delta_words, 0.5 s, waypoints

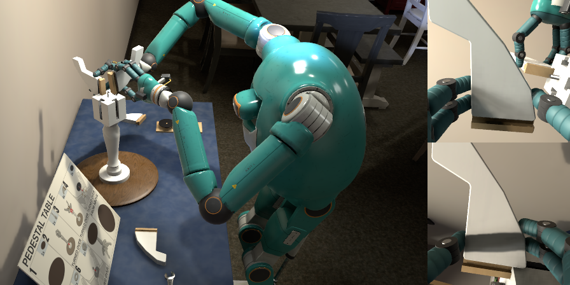R -344 693 1320, -63 1 -78, -19 97 16, 53, tips 0 -40 145, 12 28 146, -12 32 146. L -236 609 1214, -78 0 62, 10 99 12, 56, tips 0 41 145, 12 -33 146, -12 -33 147. Base. Camera 1059, 4 56 82, 100 -7 0

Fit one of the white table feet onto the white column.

R down 28 near 1 tipaway 0 close 15t500527494i500482495m500477494 L right 1 up 1 tipleft 1 close 14t500474494i500520495m500522495 B500500500
